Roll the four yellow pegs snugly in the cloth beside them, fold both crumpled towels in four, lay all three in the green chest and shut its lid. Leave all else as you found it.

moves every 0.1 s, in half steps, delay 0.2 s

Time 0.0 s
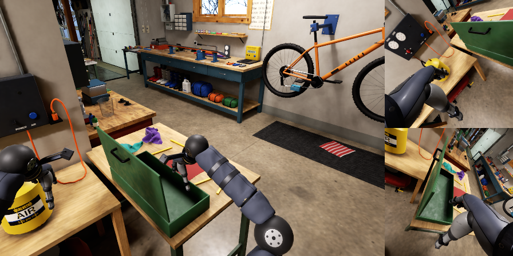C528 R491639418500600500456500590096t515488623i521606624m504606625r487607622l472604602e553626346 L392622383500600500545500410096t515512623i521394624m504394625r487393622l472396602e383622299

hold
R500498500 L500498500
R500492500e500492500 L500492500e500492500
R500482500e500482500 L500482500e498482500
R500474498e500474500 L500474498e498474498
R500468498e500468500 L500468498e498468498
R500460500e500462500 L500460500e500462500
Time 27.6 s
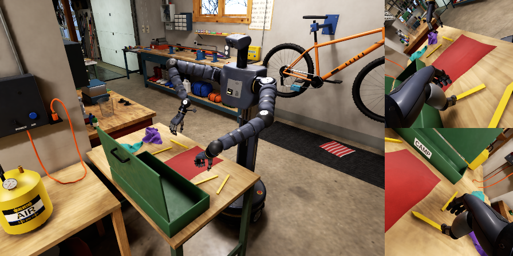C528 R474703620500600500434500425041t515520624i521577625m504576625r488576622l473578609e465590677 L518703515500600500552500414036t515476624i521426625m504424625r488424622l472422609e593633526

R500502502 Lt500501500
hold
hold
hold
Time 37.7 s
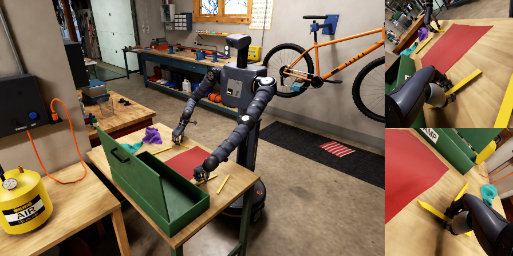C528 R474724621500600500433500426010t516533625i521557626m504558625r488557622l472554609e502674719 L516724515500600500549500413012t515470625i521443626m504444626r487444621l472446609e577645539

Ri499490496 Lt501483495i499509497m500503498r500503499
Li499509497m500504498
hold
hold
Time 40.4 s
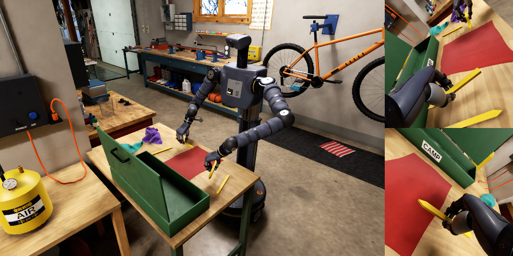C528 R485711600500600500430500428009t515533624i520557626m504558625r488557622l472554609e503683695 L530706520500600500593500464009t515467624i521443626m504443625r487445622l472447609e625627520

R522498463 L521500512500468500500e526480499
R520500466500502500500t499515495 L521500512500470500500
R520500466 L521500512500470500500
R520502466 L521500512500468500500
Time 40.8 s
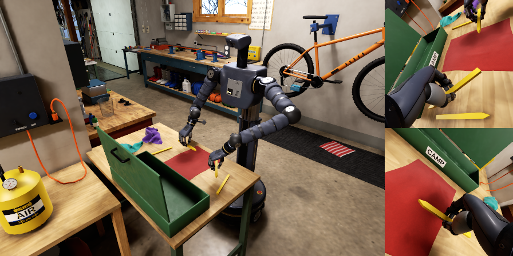C528 R491710591500600500429500430009t515533624i520557626m504558625r488557622l472554609e506685686 L535705523500600500599500489009t515467624i521443626m504443625r487445622l472447609e631623520

R520504466500502500500 L522502514500468500500
R521506468 L524500514500468500500
R523506467498502500500 L524500514500468500500
R523510467e511500469 L522502514500468500500
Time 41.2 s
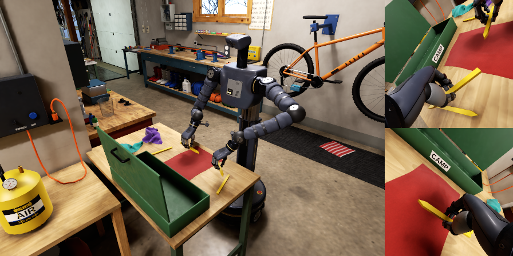C528 R495711584500600500428500431009t515533624i520557626m504558625r488557622l472554609e509687678 L540705525500600500600500509009t515467624i521443626m504443625r487445622l472447609e637623521

R520512466 L522502514500470500500
R520512466500502500500 L522502514500470500500
R521512468 L522502514500468500500
R521512470 L522502514500470500500
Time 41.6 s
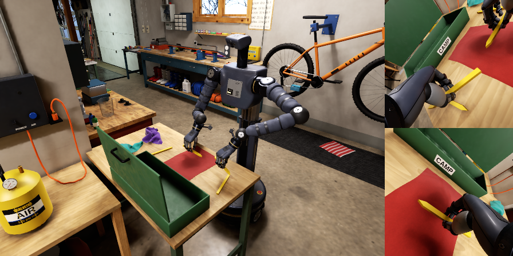C528 R500713576500600500427500431009t515533624i520557626m504558625r488557622l472554609e511687671 L545706528500600500594500535009t515467624i521443626m504443625r487445622l472447609e642627523

R517512474 L520502514500474500500
R512510481 L513502511500482500500
R507506489500502500500 L507502507502488500500
R504502496 Lt500485495i500511496m500503499r501503499
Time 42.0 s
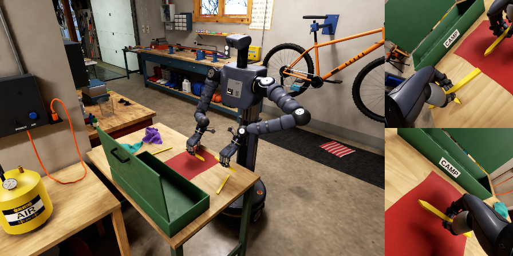C528 R503716571500600500427500432009t515533624i520557626m504558625r488557622l472554609e514687666 L549706531500600500586501551009t515467624i521443626m504443625r487445622l472447609e644629524

R502500498 L500500502
hold
hold
hold
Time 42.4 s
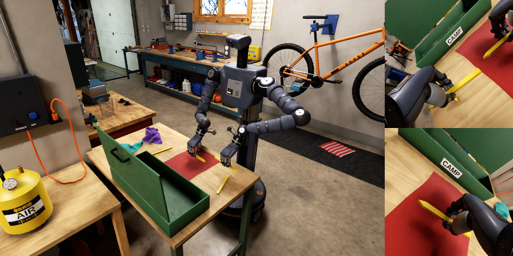C528 R504716569500600500426500432009t515533624i520557626m504558625r488557622l472554609e515687665 L550706531500600501584500554009t515467624i522443626m504443625r488445622l472447609e644630524

hold
R500504502
R500508502500498500500
R500516502
R498522502500496500500
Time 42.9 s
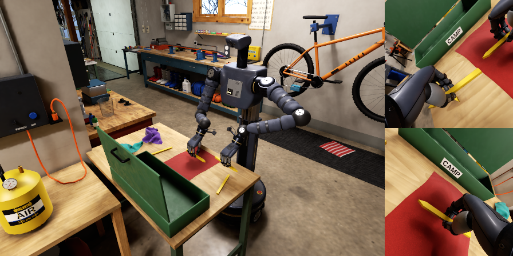C528 R504717569500600500427500432009t515533624i520557626m504558625r488557622l472554609e515687665 L550706531500600501584500554009t515467624i522443626m504443625r488445622l472447609e644630524

R498524502
R498522502500496500500
R500518502
R500510500
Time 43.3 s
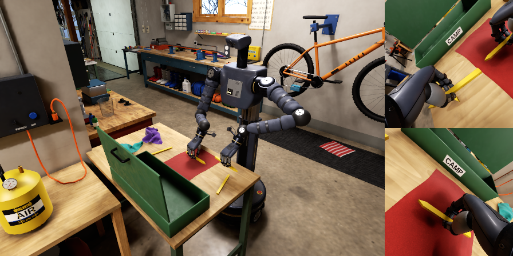C528 R504723570500600500429500430009t515533624i520557626m504558625r488557622l472554609e515688667 L550706531500600501584500554009t515467624i522443626m504443625r488445622l472447609e644630524

R500504500
hold
hold
Rt500508498i500495498m500499499r500499500
Rt500501500i500499500m500499500r500499500
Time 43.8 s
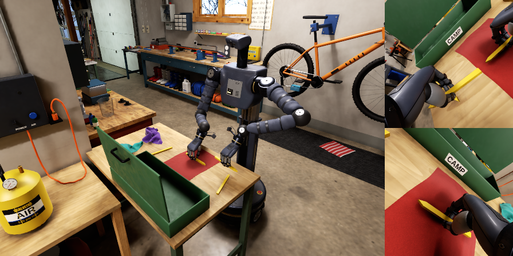C528 R504724570500600500429500430009t515533624i520557626m504558625r488557622l472554609e515688667 L550706531500600501584500554009t515467624i522443626m504443625r488445622l472447609e644630524

Rt500498500i500501500m500501500r500502500l500502500
Rt500497500i500503500m500503500r500503500l500503500
Rt500497500i500504500m500504500r500505500l500505500
Rt500494500i500509500m500508500r500509500l500508500
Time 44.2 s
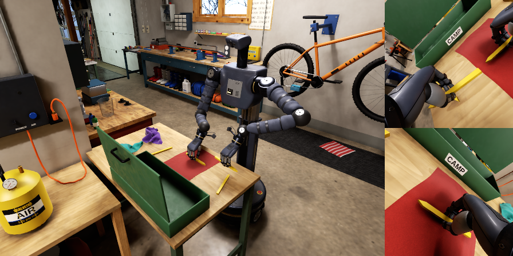C528 R504724570500600500429500430015t515530625i521560626m504560625r488559622l472556609e515688667 L550706531500600501584500554009t515467624i522443626m504443625r488445622l472447609e644630524

Rt500496500l500511500
Rl500510500
Rl500507500
hold
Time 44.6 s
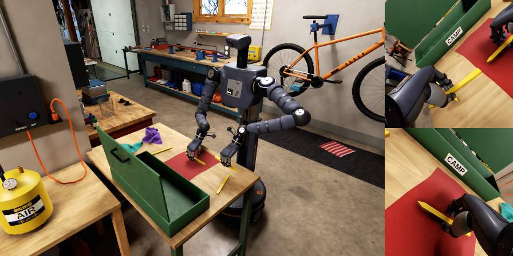C528 R504724570500600500429500430026t515526625i521567626m504567625r487567622l472566609e515688667 L550706531500600501584500554009t515467624i522443626m504443625r488445622l472447609e644630524

hold
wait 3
R500490500 L496500504498498500500
R498478500 L493500511
R496464502500496500500 L486502520500496498500
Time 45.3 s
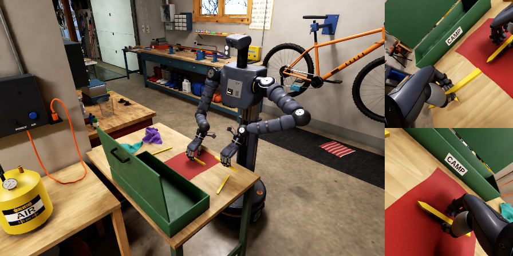C528 R504723570500600500429500430027t515526625i521568626m504567625r487568622l472570609e515688667 L549706532500600500584500554009t515467624i522443626m504443625r488445622l472447609e644630524

R490456505500492500500m500502500r500501500l501501500e476490503 L479502526500496498500
R479458510500482500500e461486512 L473502533498496500500
R468466518500472500500t500498499i500502499m500502500r500502500l500502500e452482525 L472502535e459514494
R456470525500468500500e446480538 L470504536500498500500
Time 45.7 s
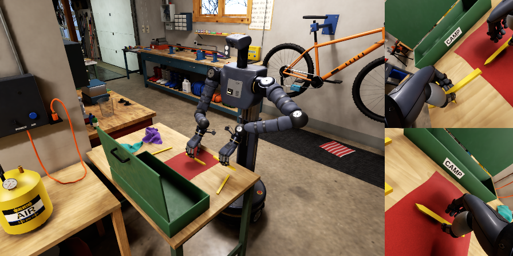C528 R501714571500600500434500425028t515526625i521568626m504568625r487568622l473570609e510686668 L545707537500600499583500556009t515467624i522443626m504443625r488445622l472447609e638633524

R445474530500468500500t500498500i500502500m500502500r500502500l500502500e443474545 L470502536500496500500
R437478533500468500500 L472504535
R433480535500468500500t500498500i500502500m500502500r500502500l500502500 L472502535500498500500
R431486536500468500500 L471504533
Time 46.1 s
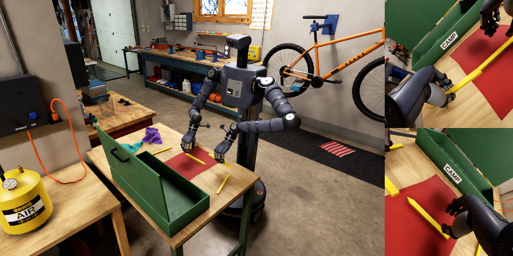C528 R490709577500600500454500411032t515523624i521570625m504570625r487571622l473572609e498680677 L539708545500600499581501558009t515467624i522443626m504443625r488445622l472447609e629637523

R433490533500468500500l500502500 L469504534500498500500
R439492529500468498500t500499500r500501500 L470504536500496500500
R444496524500468498500 L472506535
R448500522500468500500 L471506533500498500500e455516509
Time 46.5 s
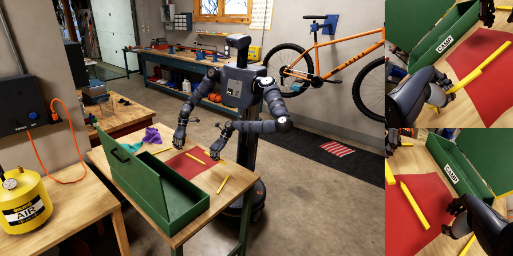C528 R476706584500600500477500403035t515522624i521572625m504572625r487572622l472574609e488673686 L532708552500600499580500560009t515467624i522443626m504443625r488445622l472447609e619642524

R450502522500468500500 L471506531e455514509
R450502522500468500500 L471508533e457516511
R452502519500468500500 L471510533500498500500e457518515
R452502517500468500500 L469510534
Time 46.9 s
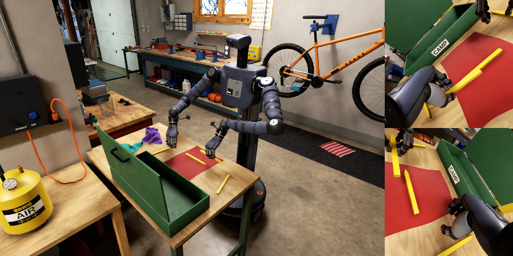C528 R465707589500600500501500400035t515522624i521572625m504572625r487573622l472574609e482666689 L526710559500600499580500561009t515467624i522443626m504443625r488445622l472447609e610645527

R452504517500468500500 L469510534
R454508517500468500500 L471512533
R455510515500466500500 L471514531500498500500
R455512513500466500500 L471514531
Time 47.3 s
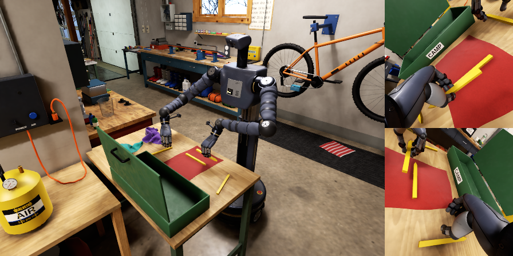C528 R456707592500600500521500402035t515522624i521572625m504572625r487573622l472574609e478662687 L520712565500600499579500561009t515467624i522443626m504443625r488445622l472447609e601650531

R455514513500468502500 L473514531
R459514511500470502500 L475516531e466512520
R467514510500472500500 L477514527500498502500e468510520
R477512507500480500500 L482508518
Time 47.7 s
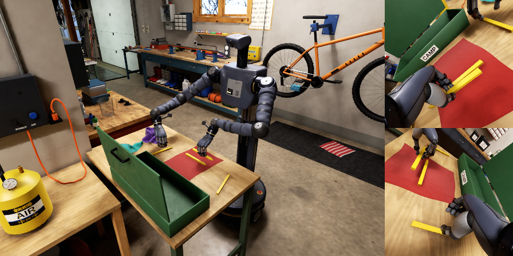C528 R446710595500600500544500410035t515522624i521572625m504572625r487573622l472574609e476658679 L514715572500600499578500562009t515467624i522443626m504443625r488445622l472447609e593654536

R486508504500488500500 L489506511
R494502501 L496502504500500500500
hold
R500500500500500502500
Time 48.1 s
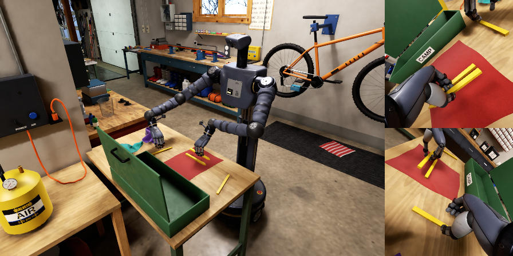C528 R441712596500600500556499417035t515522624i521572625m504572625r487573622l472574609e475656674 L511718576500600499578500563009t515467624i522443626m504443625r488445622l472447609e590655538

hold
hold
R500504500 L500502500
R500510500 L500504500
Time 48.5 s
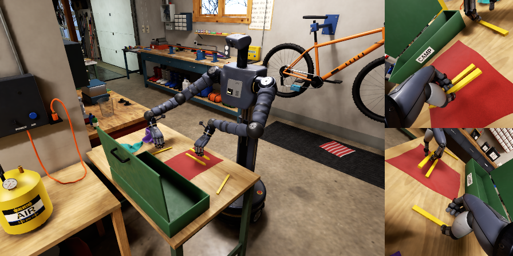C528 R441712596500600500556500417035t515522624i521572625m504572625r487573622l472574609e475656674 L511717576500600499578500563009t515467624i522443626m504443625r488445622l472447609e590655538

R500518502 L500508500
R500524502 L500512500
R500530502 L500516502
R500534502 L500516502
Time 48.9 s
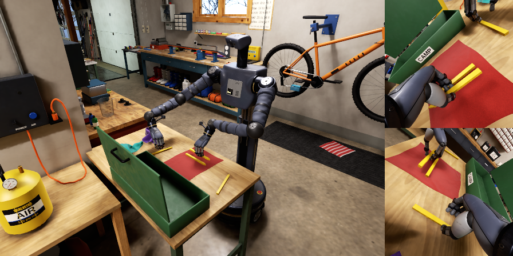C528 R441715596500600500556500417035t515522624i521572625m504572625r487573622l472574609e476657673 L511719576500600499578500563009t515467624i522443626m504443625r488445622l472447609e590656538

R500532502 L500516500502500500500
R500528500 L500514500
R500520500 L500510498
R498512500 L500506500
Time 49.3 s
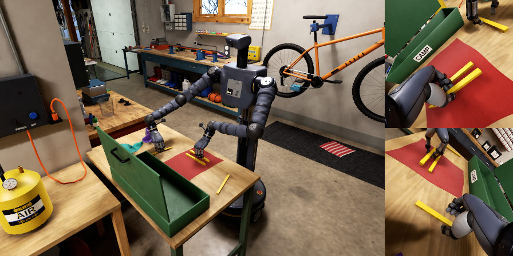C528 R441723597500600500556500417035t515522624i521572625m504572625r487573622l472574609e477659670 L511723576500600500578500563009t515467624i522443626m504443625r488445622l472447609e590657539

R500504500502500500500
R500500500
hold
hold
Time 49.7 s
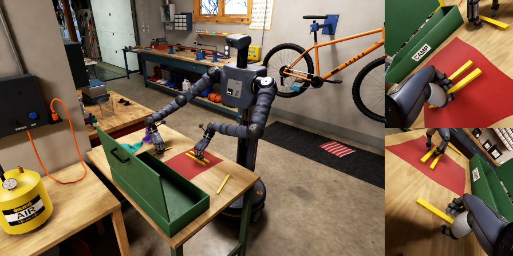C528 R441724597500600500556500417035t515522624i521572625m504572625r487573622l472574609e477659669 L511723576500600500578500563009t515467624i522443626m504443625r488445622l472447609e590658539

Rt500504500i500497500m500496500r500495500l500496500 Lt501489497i499508497
Ri500496500m500495500r500494500l500495500 Lt500496499i500503499m500501500r500501500
Rt500504500m500495500r500494500l500495500 Lt500501500i500499500m500499500r500499500l500499500
Rt500504500i500496500m500495500r500494500l500495500 Lt500502500i500498500m500497500r500497500l500497500
Ri500496500m500495500r500494500l500495500 Lt500503500i500497500m500496500r500496500l500496500
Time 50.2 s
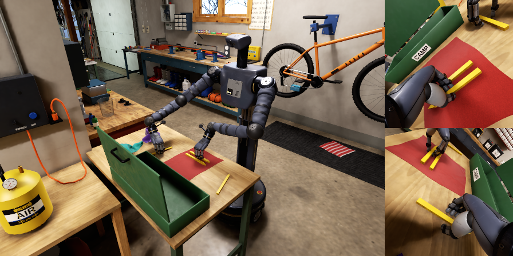C528 R441724597500600501556501417027t515525624i521568625m504567625r487567622l472570609e477659669 L511723576500600500578500563011t516469625i522442626m504443625r488445622l472447609e590658539

Rt500503500i500496500m500495500r500494500l500495500 Lt500504500i500496500m500495500r500495500l500495500
Rt500504500i500496500m500495500r500494500l500495500 Lt500504500i500492500m500493500r500491500l500491500
Rt500504500i500496500m500495500r500494500l500495500 Lt500502500r500492500
Rt500504500i500496500m500495500r500494500l500495500 Li500496499l500492500
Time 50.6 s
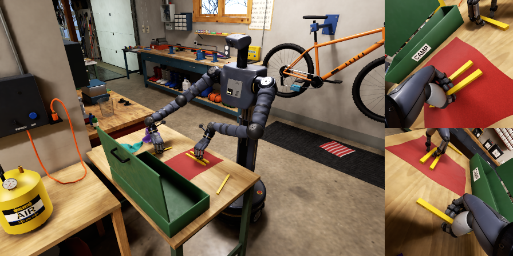C528 R441724597500600501556501417019t515529624i521564625m504562625r487561622l472565609e477659669 L511723576500600500578500563019t516472625i522439626m504439625r488440622l472442609e590658539

Rt500504500i500496500m500495500r500494500l500495500 Ll500494500
Rt500499500i500496500m500495500r500500499l500494500 Lt499499500
Ri500496500m501500500l500494500
Ri500495500
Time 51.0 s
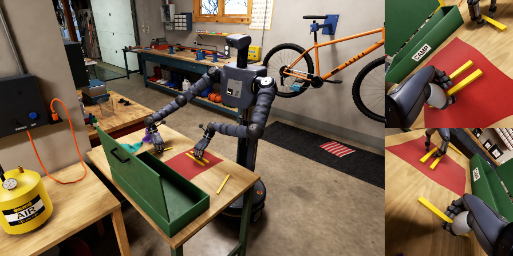C528 R441724597500600501556501417012t515531625i521559625m504557626r487554622l472558609e477659669 L511723576500600500578500563025t516474625i522433625m504434625r488433622l472432609e590658539

Rt500502500i500498500m500499499
Rt500509498i500498499m500496499
Rt501514497i500496498m500495499r500499500
Rt501517495i500494497m500495498
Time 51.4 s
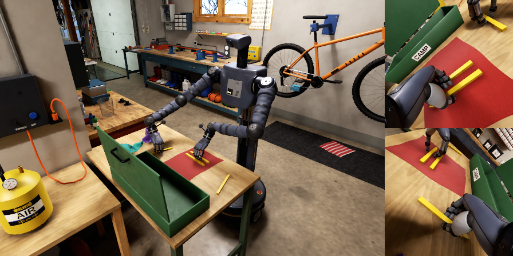C528 R441724597500600501556501417011t515530625i521557626m504555625r487556621l472553609e477659669 L511723576500600500578500563024t515473625i522433625m504434625r488433622l472431609e590658539

Rt501515495i500493497
Rt501515495i499491497m500493497r500499500l501498500
hold
hold
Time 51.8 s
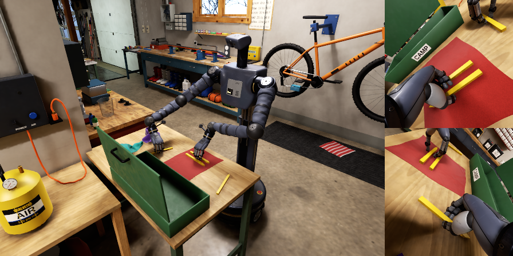C528 R441724597500600501556501417009t516532624i521557625m503555626r487555621l472552609e477659669 L511723576500600500578500563024t515473625i522433625m504434625r488433622l472431609e590658539

hold
R500490500 L500492500
R502478500 L502480500
R504460500 L502466498
R506450501 L504456496t500501500m500499500r500499500l500499500e498476484
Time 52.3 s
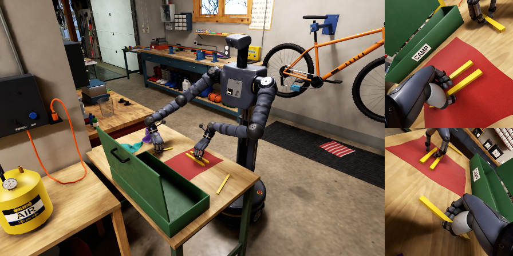C528 R441722597500600501556501417009t516532624i520557625m503555626r487555621l473551609e477658670 L511722576500600500578500563024t515473625i522433625m504434625r488433622l472431609e591657539

R512454499500510500500 L509460491500508500500
R520466498500522500500 L514470480500518500500t500502500i499498500m500498500r500498500l500498500
R530474497500530500500 L521478468500524500500
R540478494498532500500e504510554 L527480457500524500500t500502500i500498500m500498500r500498500l500498500
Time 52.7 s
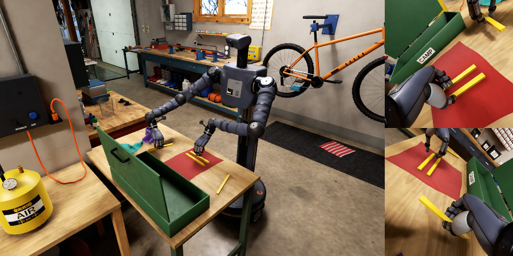C528 R443714596500600501551501414009t516532624i520557625m503555626r487555621l473551609e476659678 L512714574500600500580500560025t515473625i522433625m504433625r488432622l472430609e593652534

R547480493498530500500 L535482448500524500500
R553482492500530498500t500514496m501493497r500499500 L538484440500524500500t500502500i500498500m500498500r500498500l500498500
R557484488500532498500 L541488433500524500500e575454468
R559488485500532500500 L541488431500524500500t501502500i500498500m500498500r500498500l500498500e573450472
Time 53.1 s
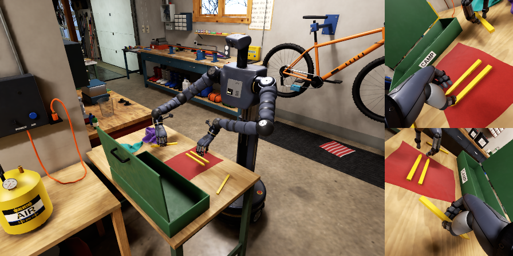C528 R453709595500600500528500404009t516532624i520557625m503555626r487554621l473551609e477661688 L519710563500600500591500542030t514476625i521431625m504431625r488430622l472428609e606644526

R559492485500530500500 L539492433500524500500e568452478
R557494486500530498500 L535494436502524500500t500502500i500499500m500498500
R553496484500530498500 L532498440502524500500
R548498481500532500500 L528498445500524500500
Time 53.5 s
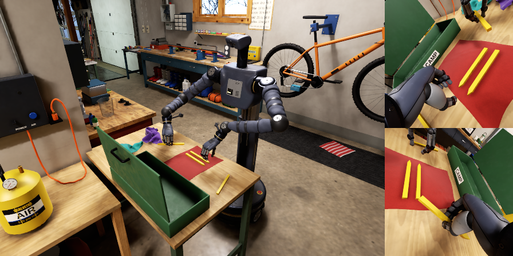C528 R466707592500600500505500400009t515532624i520557625m504555626r487554621l473551609e480664693 L528708548500600500597500524034t515477625i521429625m504429625r488428622l472426609e621633522

R548502479500532500500 L527500449500526500500
R548502477500530500500 L525502451500528500500
R548502477500530500500 L525504451500528500500
R548504477500532500500 L523502449500528498500
